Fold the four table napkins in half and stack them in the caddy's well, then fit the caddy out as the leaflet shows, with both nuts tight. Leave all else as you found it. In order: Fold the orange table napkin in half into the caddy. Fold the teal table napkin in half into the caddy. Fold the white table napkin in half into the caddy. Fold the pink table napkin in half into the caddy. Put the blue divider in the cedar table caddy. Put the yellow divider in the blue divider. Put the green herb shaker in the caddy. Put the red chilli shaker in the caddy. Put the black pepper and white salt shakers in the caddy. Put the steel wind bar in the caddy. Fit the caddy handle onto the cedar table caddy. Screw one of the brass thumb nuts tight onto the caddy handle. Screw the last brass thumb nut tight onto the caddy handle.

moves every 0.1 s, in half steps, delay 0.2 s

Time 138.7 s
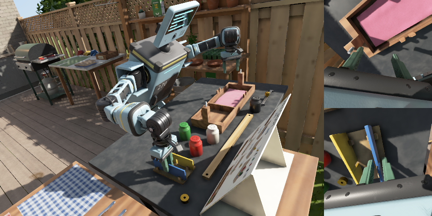C528 R481648394500600500440500420020e423596444 L590616553501600500400501490070e602581627

hold
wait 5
R500498500
R500494500
R500490500
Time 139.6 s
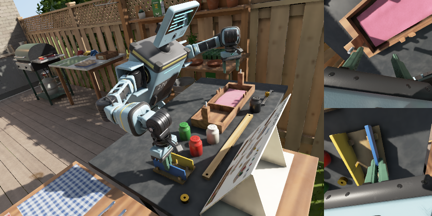C528 R481648394500600500440500420005e423596444 L590616553501600500400501490070e602581627

R500486500
R500484500
R500480500498500499500
R499474502
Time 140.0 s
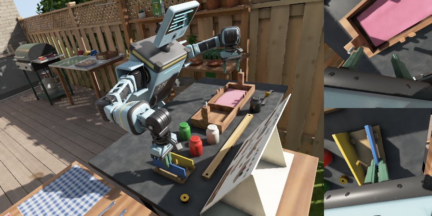C528 R481646394500600500440500420005e423595444 L590616553501600500400501490070e602581627

R499466502
R499450504500502500500
R502436507500504500500e502478501
R505430514500506500500e504474499
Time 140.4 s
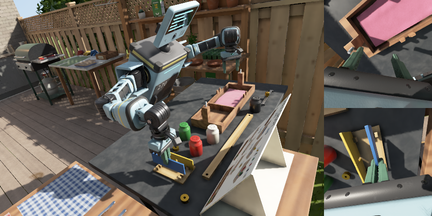C528 R481640394500600499440500420005e422594444 L590616553501600500400501490070e602581627

R509432519500510500500e506478500
R519444530502516501500e509484498
R527458538502520501500e510486501
R531470546500524500500
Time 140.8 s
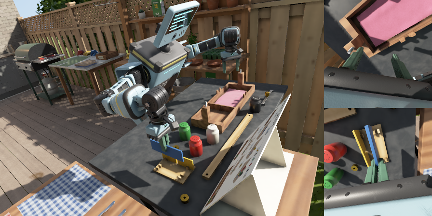C528 R483624399500600499433500426005e424588444 L590616553501600500400501490070e602581627

R533476553500528500500
R535478555500530500500
R537478554502530501500
R535478553502530501500
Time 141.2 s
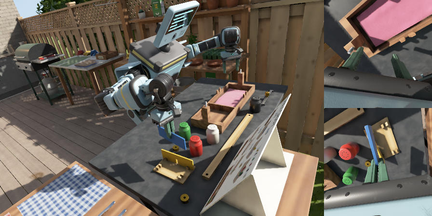C528 R491618409500600499420499440005e425587444 L590616553501600500400501490070e602581627

R535478553500530500500
R535478553501530498500
R537478554501530498500e521484499
R537478554500530500500e523480500
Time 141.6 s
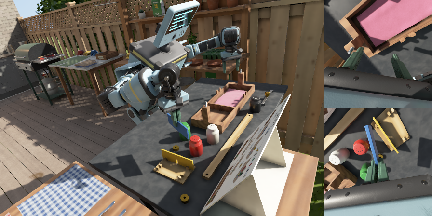C528 R498613421500600499408500460005e429586444 L590616553501600500400501490070e602581627

R537478554500530500500e527472501
R535482553502530501500e524472502
R539484556502530501500e526474503
R541490557500530500500e530472504
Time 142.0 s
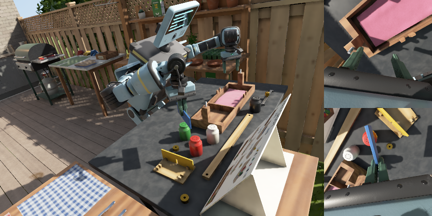C528 R506609432500600499402500481005e435580444 L590616553501600500400501490070e602581627

R543492555500530500500e532476505
R545496556501532498500
R544498558501532498500
R546500558500530500500
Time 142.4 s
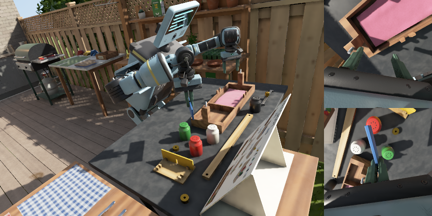C528 R516607444500600499400500504005e442575445 L590616553501600500400501490070e602581627

R547500556500530500500
R546500558500532500500
R544500558501532498500e544480512
R544500558501530498500
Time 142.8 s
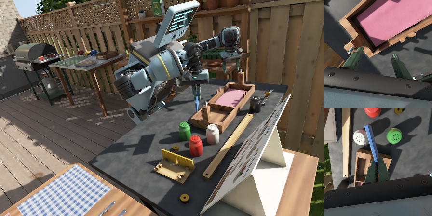C528 R526607457499600499404500527005e452573446 L590616553501600500400501490070e602581627

R545500556500530500500
R547506556502530501500
R547512556502526501500
R547520556501522498500
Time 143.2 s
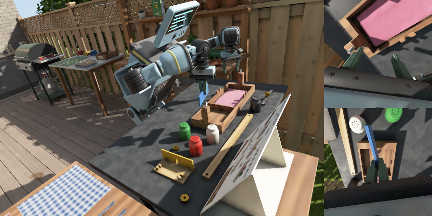C528 R535608469499600500412500548005e463570449 L590616553501600500400501490070e602581627

R545530556501518498500
R540538550500514500500
R534544542500510500500e539510515
R527552530e523516506
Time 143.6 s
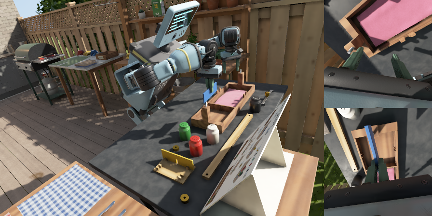C528 R545613480499600499420500560006e474570453 L590616553501600500400501490070e602581627

R516552517505502497500e509520498
R507552506505502497500
R501544498
R497540497
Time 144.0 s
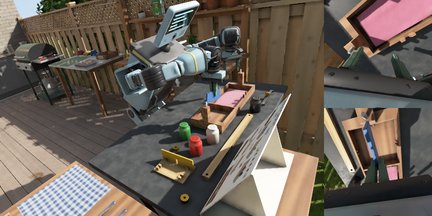C528 R549623485499600499422500562005e479573454 L590616553501600500400501490070e602581627

R497540497
R497538495
R497536495
R497524495
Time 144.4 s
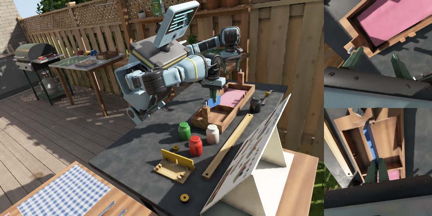C528 R548631485500600500422500562005e478577453 L590616553501600500400501490070e602581627

R497516495
hold
hold
hold
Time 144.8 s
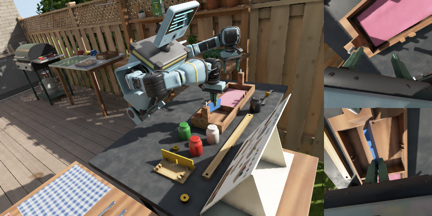C528 R548635485500600500422500562005e478580452 L590616553501600500400501490070e602581627

hold
R497496495
R499492496
R499486498
R500484500
R503484503498500499500
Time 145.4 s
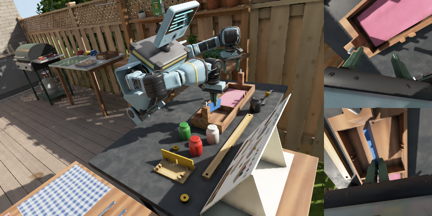C528 R548634485500600501422500562005e478580452 L590616553501600500400501490070e602581627

R507490506
R508496508
R507504506
R503508503
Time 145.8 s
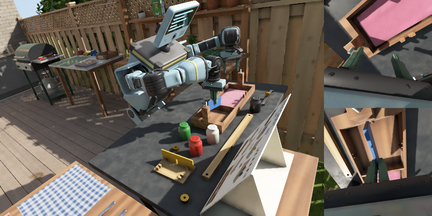C528 R550632486500600500422500562005e479579453 L590616553501600500400501490070e602581627

R500508500
R498508499
R499510498
R497512497
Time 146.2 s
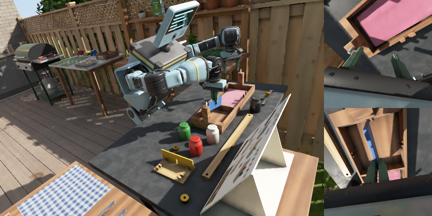C528 R550633486501600500422501563005e479579453 L590616553501600500400501490070e602581627

R497516495
R497516495
R497518497
R497518497
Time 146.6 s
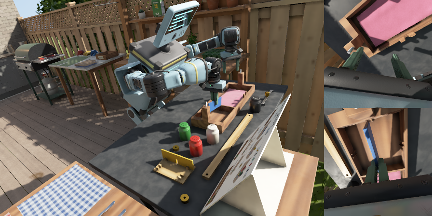C528 R549635486501600501422500562006e478580453 L590616553501600500400501490070e602581627

R497518497e500500500
R497518497e500500500
R497518497e502502501
R497516497
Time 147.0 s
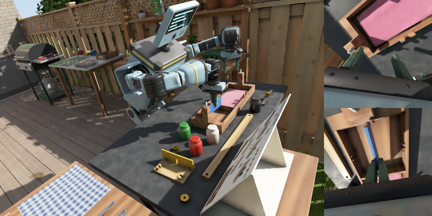C528 R549636485501600501422501563006e478581452 L590616553501600500400501490070e602581627

R499512498
R499512498
R498510499
hold
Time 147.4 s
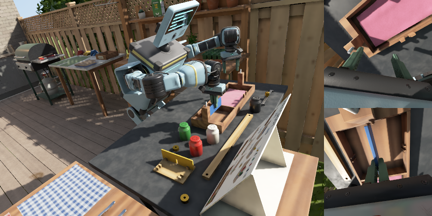C528 R548638484501600501422501562005e477581452 L590616553501600500400501490070e602581627

hold
R500506500
R500504500
R498500499500500500500
R499498498
R497496495502500499500
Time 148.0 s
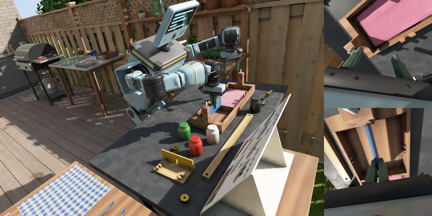C528 R548638484501600501422500562005e477581452 L590616553501600500400501490070e602581627

R497494495
R497496495
R499498498
hold
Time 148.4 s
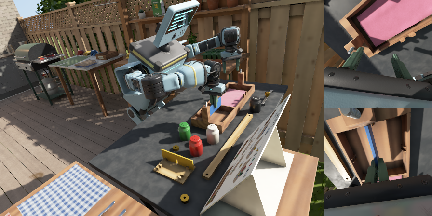C528 R548637484502600502422500563005e476581451 L590616553501600500400501490070e602580627

hold
R500502500
R500508500
R500512500
R500512500
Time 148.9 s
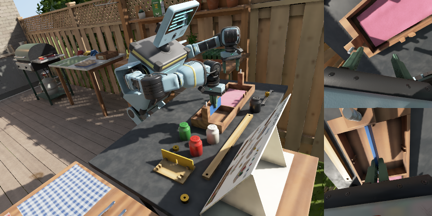C528 R548638483502600502422500563005e476581451 L590616553501600500400501490070e602580627

R500510500
R500510500
R501510498
R501512498
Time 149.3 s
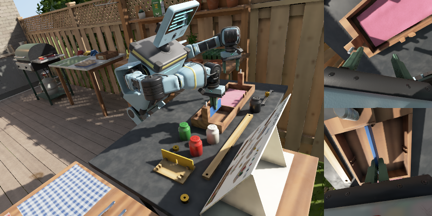C528 R548640483502600502422500563005e476583451 L590616553501600500400501490070e602580627

R500512500
R500512500
R500510500
R500510500
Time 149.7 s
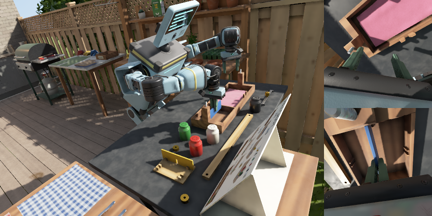C528 R548643483502600502422500563005e476584451 L590616553501600500400501490070e602580627

R500510500
R500512500
R500512500
R500512500
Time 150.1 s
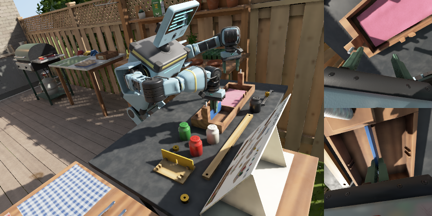C528 R548645483502600502422500563005e476585451 L590616553501600500400501490070e602580627

R500510500
R500510500
R500510500
R500514500
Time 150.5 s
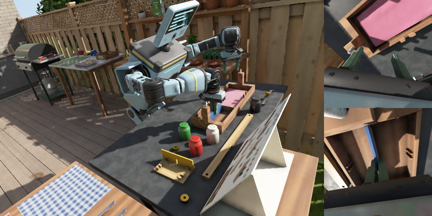C528 R548647483502600502422500563005e476586451 L590616553501600500400501490070e602580627

R500500500
hold
hold
hold
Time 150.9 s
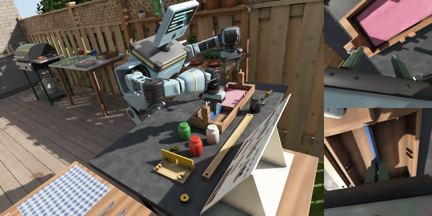C528 R548647483502600502422500563005e476587451 L590616553501600500400501490070e602581627

hold
hold
R500500500500500500517
hold
hold
